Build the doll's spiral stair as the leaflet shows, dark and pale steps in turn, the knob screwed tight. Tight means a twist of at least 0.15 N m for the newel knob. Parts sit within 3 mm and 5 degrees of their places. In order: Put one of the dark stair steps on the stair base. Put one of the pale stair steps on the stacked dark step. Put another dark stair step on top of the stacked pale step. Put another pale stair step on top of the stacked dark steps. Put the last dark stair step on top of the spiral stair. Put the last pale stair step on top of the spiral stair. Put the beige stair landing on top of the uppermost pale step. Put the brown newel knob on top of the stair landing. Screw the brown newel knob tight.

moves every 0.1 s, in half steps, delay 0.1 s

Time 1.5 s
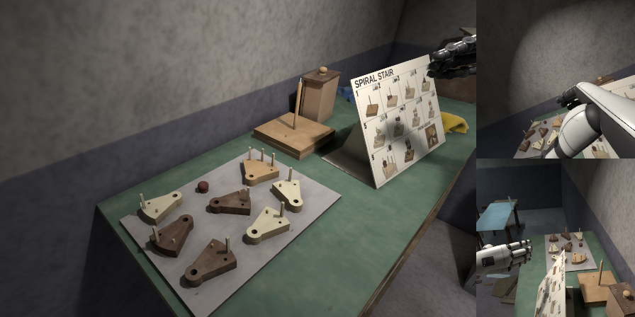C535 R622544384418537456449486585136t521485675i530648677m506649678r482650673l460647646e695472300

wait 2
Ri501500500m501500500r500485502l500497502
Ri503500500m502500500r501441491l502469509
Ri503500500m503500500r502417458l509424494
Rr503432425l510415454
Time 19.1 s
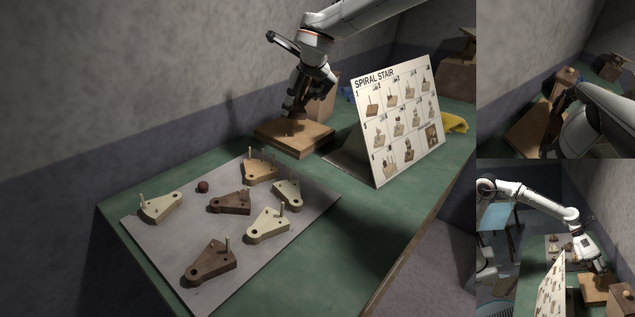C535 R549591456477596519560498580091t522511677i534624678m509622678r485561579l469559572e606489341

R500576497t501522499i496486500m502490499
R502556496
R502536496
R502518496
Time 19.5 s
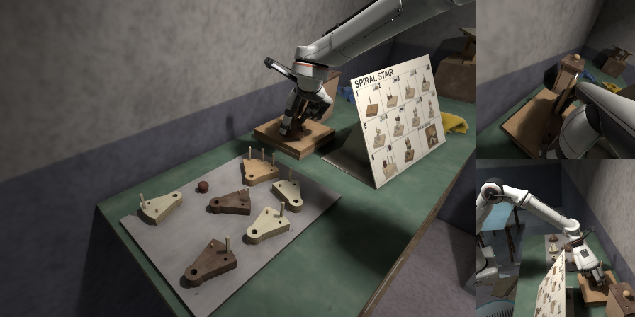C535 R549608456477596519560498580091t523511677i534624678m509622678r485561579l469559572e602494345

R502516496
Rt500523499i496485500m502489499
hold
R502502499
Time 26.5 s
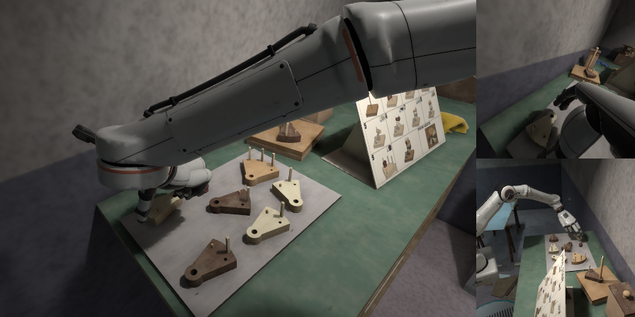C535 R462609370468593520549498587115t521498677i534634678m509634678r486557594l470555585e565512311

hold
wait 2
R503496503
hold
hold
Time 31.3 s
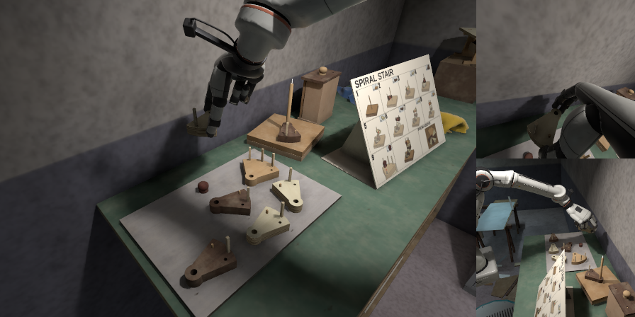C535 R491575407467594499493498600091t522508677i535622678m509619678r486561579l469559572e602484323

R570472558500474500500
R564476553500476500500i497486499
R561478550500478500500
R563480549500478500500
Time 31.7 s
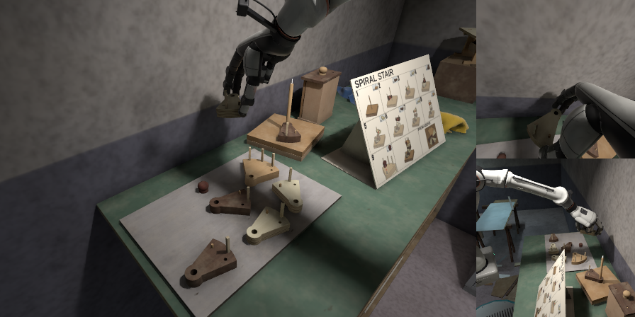C535 R505570420469595493473498596091t522508677i535622678m509619678r486561579l469559572e611481326

R564482548500478500500
R567484551500476500500
R569484554500476500500
R578486557500474503500
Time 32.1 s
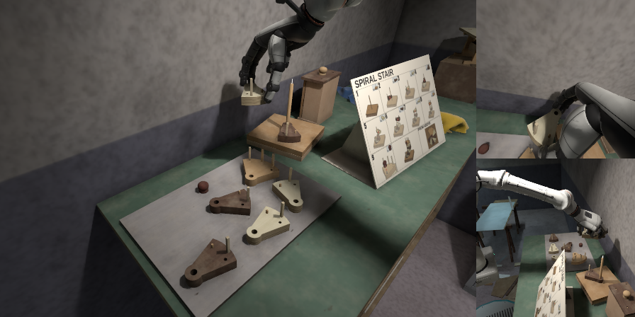C535 R519566431471595488457498590091t522508677i534622678m508619678r486561579l469559572e616481330

R583486561500472503500t501522499i498487500
R590486566498470501500
R588490564497468503500
R578498555495470504500
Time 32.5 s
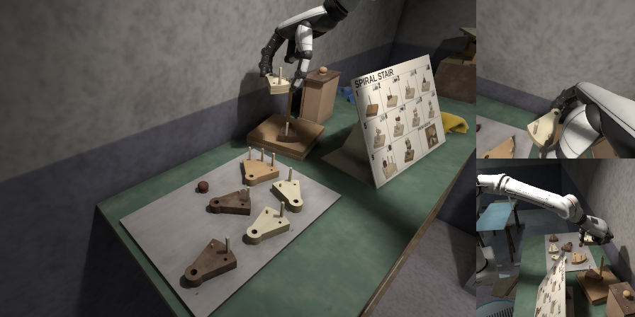C535 R536563444473595482439497579091t522508677i534622678m508619678r486561579l469559572e620484340

R562502542495476504500
R535502523497486503500t501523499i497486499
R514500507
hold
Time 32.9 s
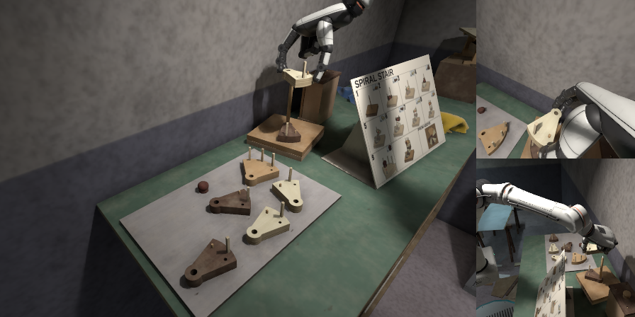C535 R550563453474594475426497567091t522508677i534622678m508619678r486561579l469559572e623491352

R502498496
hold
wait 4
R500498494t500522499
R499498493
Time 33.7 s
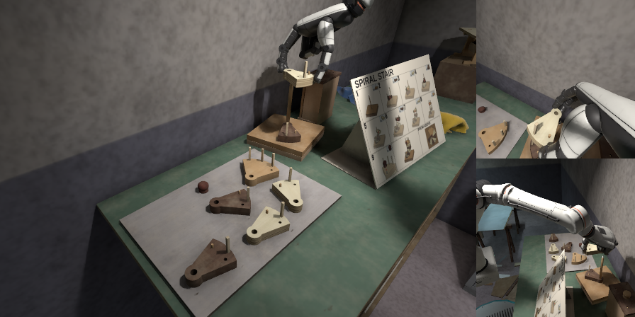C535 R550564453475593475426498567091t522508677i534622678m508619678r486561579l469559572e623491352

hold
hold
hold
R511498509502498499500
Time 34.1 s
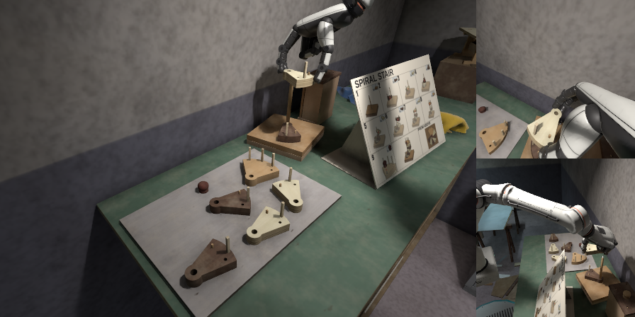C535 R550564453475593475426498567091t521508677i534622678m508619678r486561579l469559572e623491352

R521500522502496499500
R521502522
R514506514
R508514504
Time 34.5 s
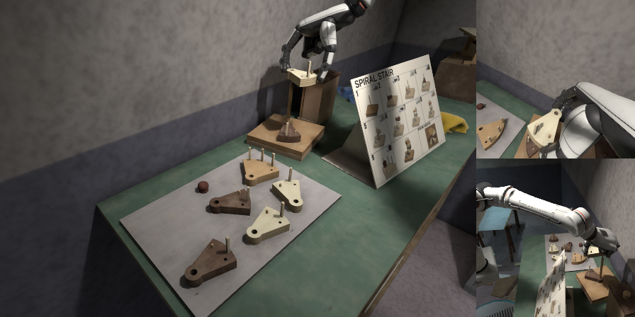C535 R553564457476594475425498566091t521508677i534622678m508619678r486561579l469559572e624493355

R504520499t502521500i498487500
R500522497
R500520497
R502512496t501525499i498486500
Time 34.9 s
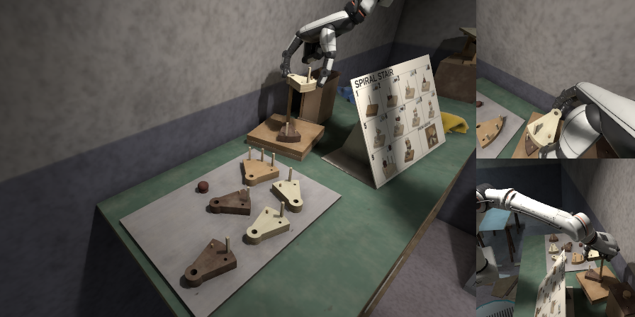C535 R554569457476594475425498566091t521508677i534622678m508619678r486561579l469559572e624494356

R502504496t501528498i498484499m501489498
R500498497t502530498m501488498
Rt502529498
Rt502528498m501489498
Rt502527498i497485499
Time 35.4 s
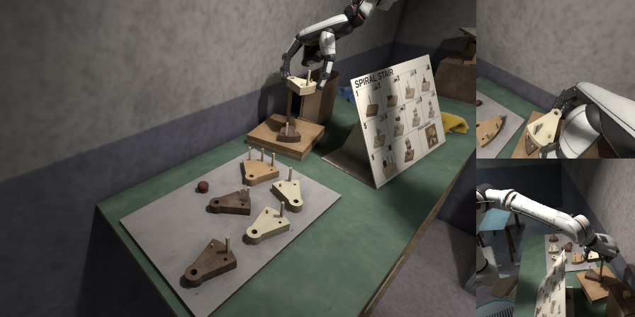C535 R554571457476594475425498566091t521508677i534622678m508619678r486561579l469559572e624495357

R502504496t502526498m501490498
R502534496t502525499m501490499
R500566497t501524499i498486499m502491499
R500584497t501523499i498487499
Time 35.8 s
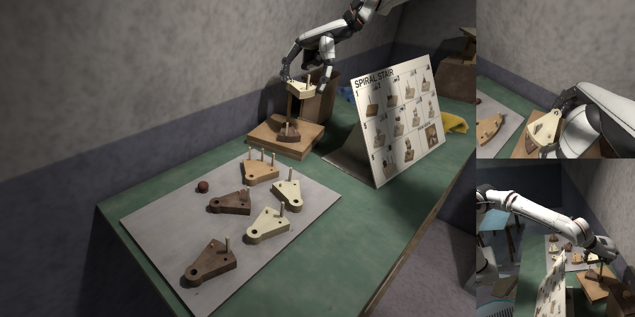C535 R554576457476594475425498566091t521508677i534622678m508619678r486561579l469559572e624495357

R500586497t501522499
R502586496501500502500i497487500m501492499
R502582496t501521499i497488500
R502564496
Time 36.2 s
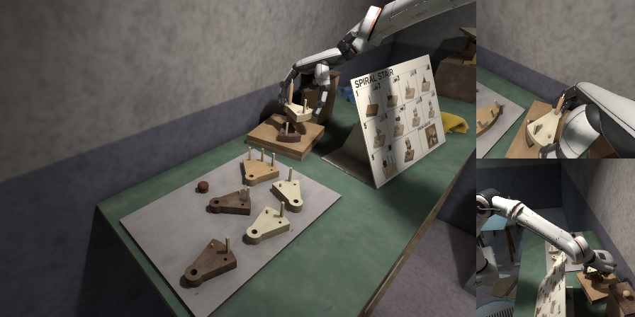C535 R554592458476594475425498566091t521508677i534622678m509619678r486561579l469559572e623499361

R500540497
R502524496
R500518494
R500508497
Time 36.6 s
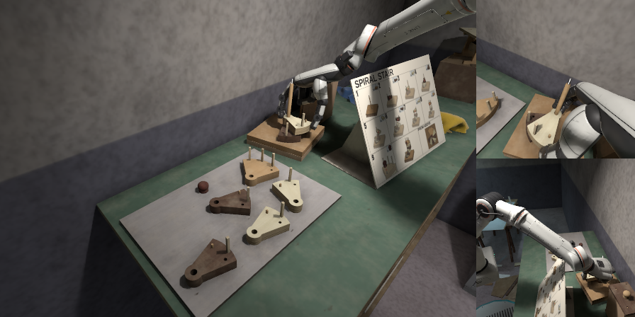C535 R554604458475594475425497566091t521508677i534622678m509619678r486561579l469559572e622503364

R500502497
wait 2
Rt501510500i499494500m501496499
Rt500499500i500499500m500499500
Ri500501500m500501500
Rt500499500i500502500m500502500
Rt500499500i500502500m500503500
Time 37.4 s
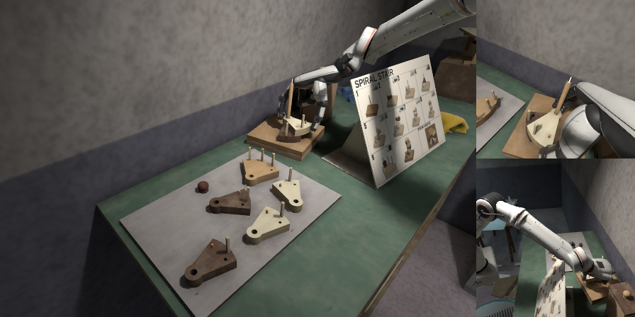C535 R554605458475594476425497566095t521506676i534624678m508620677r486561579l469559572e622503365

Rt500498500i500503500m500503500
Rt500494500i500506500m500510500r500500504l501498503
Rt500496500m500508500r500498505l501496505
Rt500499500r500497510l501498507
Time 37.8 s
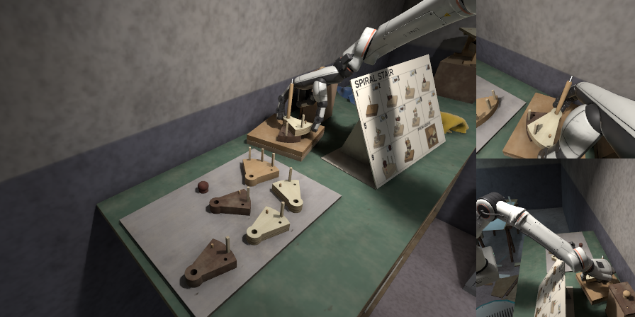C535 R554605457475594476425497566106t521502676i534629678m509628678r486560582l469558574e622503365

Rl500499504
R500486497r500500505l500500502
R500464497r500500503l500500502
R495436507502496499500r500500503l501500502
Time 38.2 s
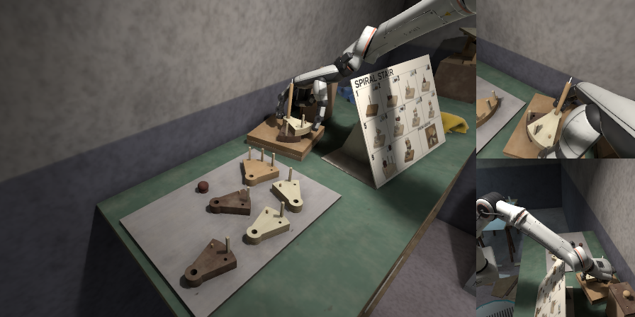C535 R553603457475594476425497566107t521502676i534630678m509630677r486558590l469556580e622503364

R486412520503488497500l501500502
R474400522503480497500t500497500i500504500m500504500r500499502l501500503
R465398509503474497500
R458408481503470497500l500500502
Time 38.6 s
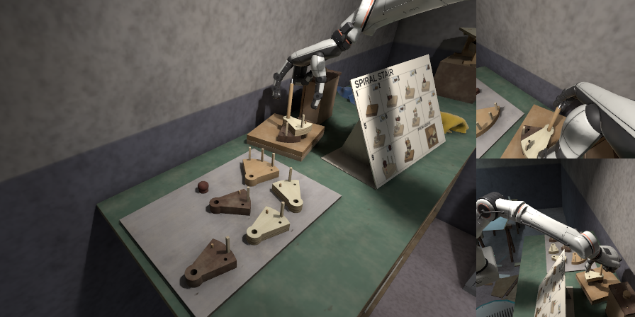C535 R550585461479595475418497557111t521500676i534633678m509633677r486557594l470556583e621503364

R447422450502466499500
R444448424500466500500
R445470410498468501500
R451486402497472500500
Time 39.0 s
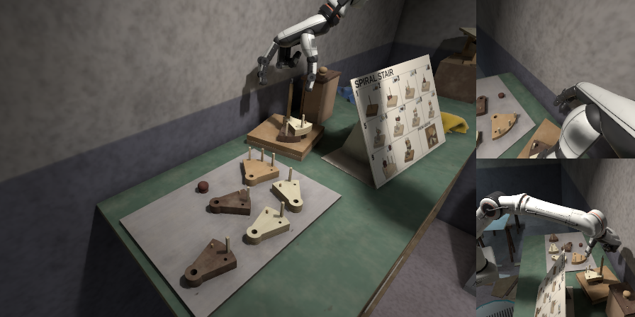C535 R539571450487595473407497536114t521499676i534634678m509634677r486557594l469556584e616504364

R453498398497474500500
R455506397497476500500
R456512396497478500500
R456516396497478500500
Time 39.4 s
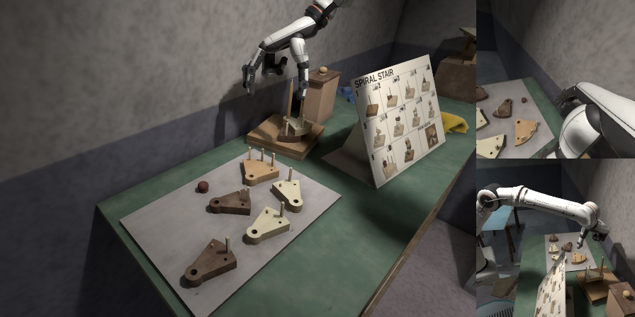C535 R530571431492595471402498520114t521499676i534634678m509634677r486557594l469556584e613497355

R457520397496480501500
R459524399496482501500
R460526397497482500500
R461526399497484500500
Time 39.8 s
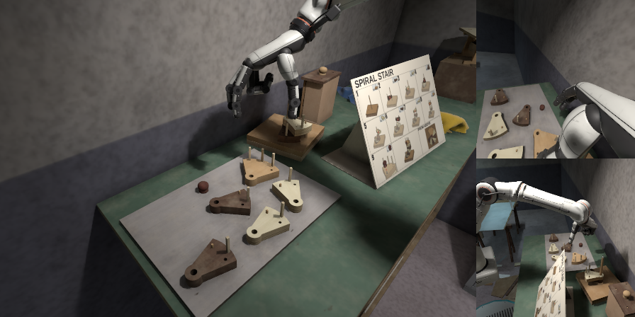C535 R519576407497595469400498503114t521499676i534634678m509634677r486557594l469556584e609492347

R463528400498484501500
R463530400498484501500
R463530400497484500500
R464532402497486500500
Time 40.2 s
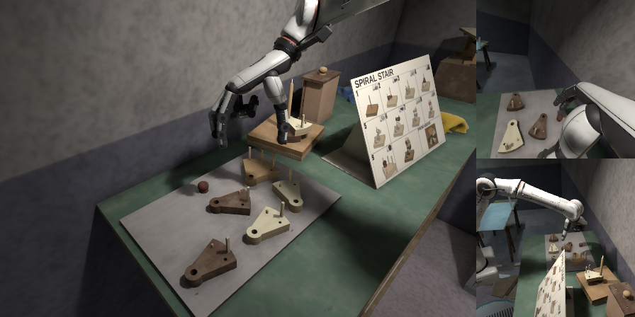C535 R512581388501595468400498492114t521499676i534634678m509634677r486557594l469556584e606489340

R464534402498486501500
R464534402498486501500
R464534405498486501500
R465538406498486501500
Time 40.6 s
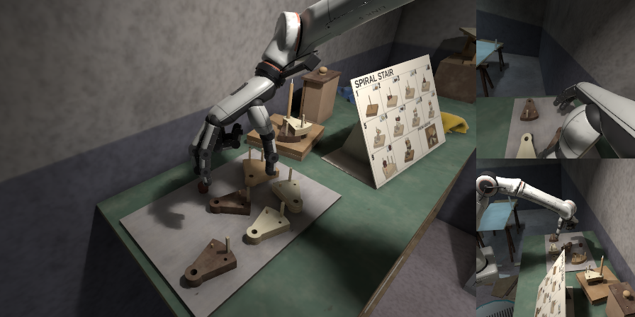C535 R504589367505594467402499481114t521499676i534634678m509634677r486557594l469556584e602488334

R465540406497486500500
R464542408497486500500
R465546409498486501500
R470548418497486503500
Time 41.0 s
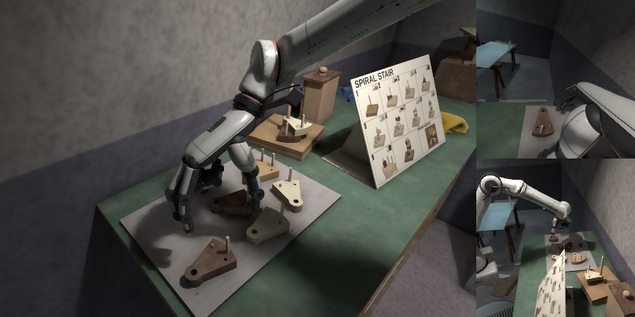C535 R496598346510594467404499470114t521499676i534634678m509634677r486557594l469556584e595490330

R477548436497486503500
R485536460497488500500
R494516484
hold
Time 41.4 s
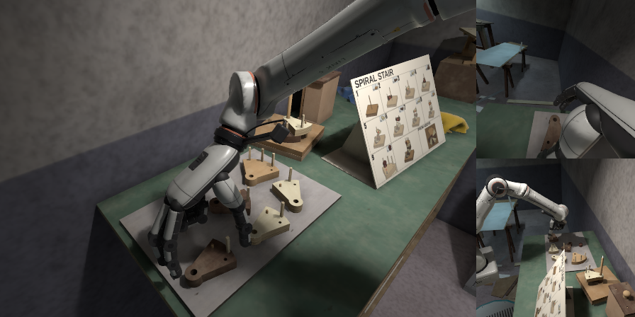C535 R490608331514593467409500460114t521499676i534634678m509634677r486557594l469556584e587495328

R503496503500502503500
hold
hold
hold
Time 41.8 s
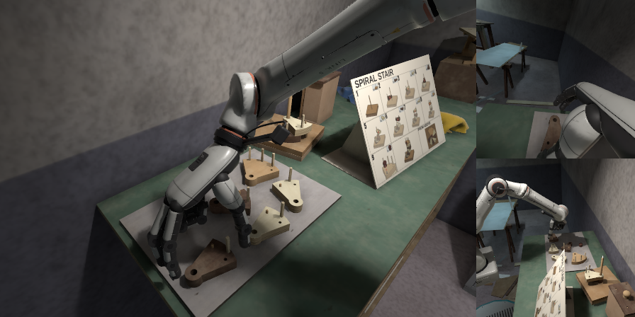C535 R490608332513594467408499460114t521499676i534634678m509634677r486557594l469556584e587495328

hold
hold
R504498502
hold
R503498503
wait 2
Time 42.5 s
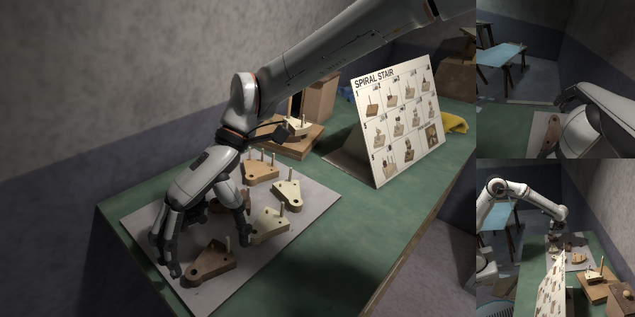C535 R490608332513594467408498460114t521499676i534634678m509634677r486557594l469556584e587495329

R503522500
R501544502498498501500
R501548502
R501534502
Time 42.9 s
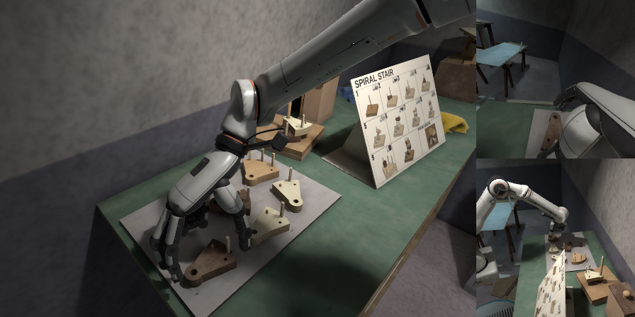C535 R490613332513593467409498460114t521499676i534634678m509634677r486557594l469556584e585497330

R503518500
hold
hold
Rt500504500i500497500m500497500
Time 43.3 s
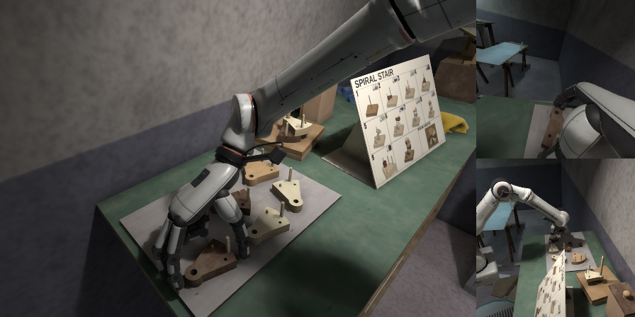C535 R490618333513593466409498460114t521499676i534634678m509634677r486557594l469556584e583500331

Rt500509500i500491500m500491500
Rt500513500i500488500m500487500
Rt500505500i500498500m500498500
Rt501517500i499493500m500493500r500501497l501500498
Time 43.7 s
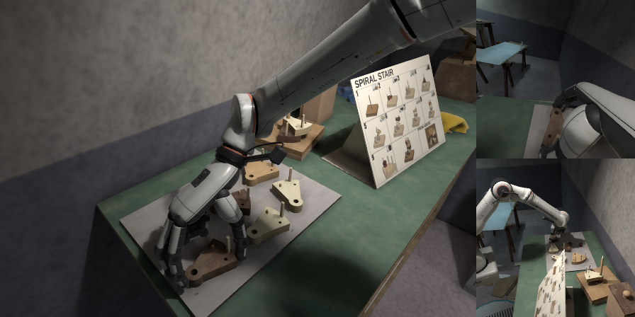C535 R490618333513593466409498460095t521508676i534624678m508625677r486557594l469556584e583500331

Rt502532498i498486500m500486499r500500496l501501496
Rt502542494i498478499m500478497r500500496
Rt502539495i498480499m500480497r500500496l501501496
Rt501538495i498479499m501478497r500500496l501501497
